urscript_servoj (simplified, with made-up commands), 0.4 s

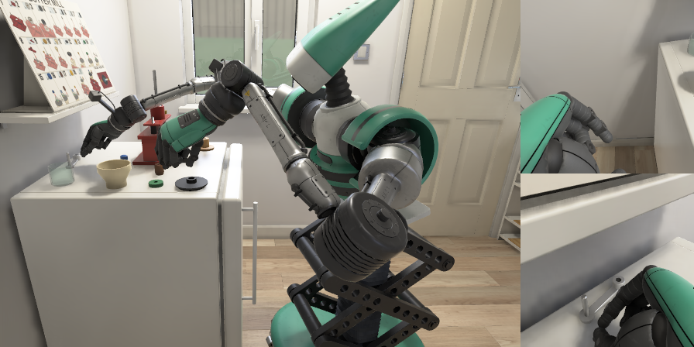R joints -45 142 49 75 62 -56 133, 784 -330 901, 59 17 -79, 34 -94 5, 0, tips 16 39 122, 17 53 122, 6 44 72, -10 40 64, -22 39 58. L joints 91 50 -44 125 67 -92 79, 519 98 991, 7 -42 -91, -99 -13 -1, 18, tips 15 -23 124, 15 -70 126, 7 -43 74, -10 -40 66, -22 -39 60. Torso joints 116. Base. Camera 539 794 1219, -25 -90 -35, -96 27 2
right: servoj([-0.7779, 2.4716, 0.8630, 1.3135, 1.0829, -0.9698, 2.3175])
right: rq_move(255)
right: set_thumb([0.016, 0.039, 0.122])
right: set_index([0.017, 0.053, 0.122])
right: set_middle([0.006, 0.044, 0.072])
right: set_ring([-0.010, 0.040, 0.064])
right: set_little([-0.022, 0.039, 0.058])
left: servoj([1.5958, 0.8813, -0.7740, 2.1865, 1.1770, -1.5975, 1.3799])
left: rq_move(206)
left: set_thumb([0.015, -0.023, 0.124])
left: set_index([0.015, -0.070, 0.126])
left: set_middle([0.007, -0.043, 0.074])
left: set_ring([-0.010, -0.040, 0.066])
left: set_little([-0.022, -0.039, 0.060])
set_torso([0.116])
set_base([0.000, 0.000, 0.0000])

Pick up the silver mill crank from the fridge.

right: servoj([-0.8897, 2.5008, 0.9146, 1.2631, 0.8122, -1.0378, 2.6207])
right: rq_move(222)
right: set_thumb([0.015, 0.027, 0.125])
right: set_index([0.015, 0.066, 0.125])
right: set_middle([0.006, 0.044, 0.074])
right: set_ring([-0.010, 0.040, 0.066])
right: set_little([-0.021, 0.039, 0.059])
left: servoj([1.5999, 0.8806, -0.7721, 2.1867, 1.1793, -1.6005, 1.3803])
left: rq_move(205)
left: set_index([0.015, -0.069, 0.126])
left: set_middle([0.006, -0.043, 0.074])
left: set_ring([-0.010, -0.041, 0.065])
left: set_little([-0.021, -0.039, 0.059])
set_torso([0.115])
set_base([0.000, 0.000, -0.0003])
